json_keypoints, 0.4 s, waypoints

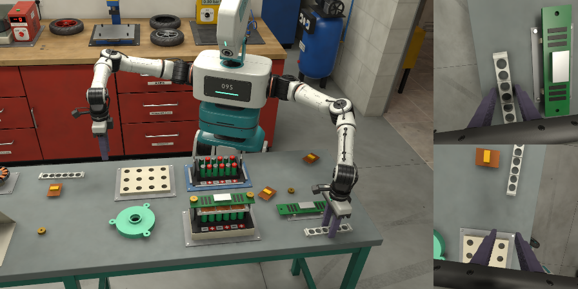R 483 -416 118, 0 1 -100, -94 -34 0, 44. L 553 484 14, 0 0 -100, -91 -41 0, 44. Base. Camera 1633 279 1094, -80 -17 -58, -23 97 4
{"right": {"points": [482.8, -416.8, 238.5, 512.7, -404.9, 118.5, 452.7, -426.9, 118.4]}, "left": {"points": [553.0, 484.2, 133.5, 523.4, 470.9, 13.6, 581.8, 497.5, 13.4]}, "base": [0.0, 0.0, 0.000]}

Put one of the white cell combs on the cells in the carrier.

{"right": {"points": [528.8, -547.9, 216.9, 559.3, -537.1, 97.0, 499.1, -558.5, 96.8]}, "left": {"points": [553.1, 484.4, 134.0, 523.5, 471.1, 14.1, 581.9, 497.7, 13.9]}}
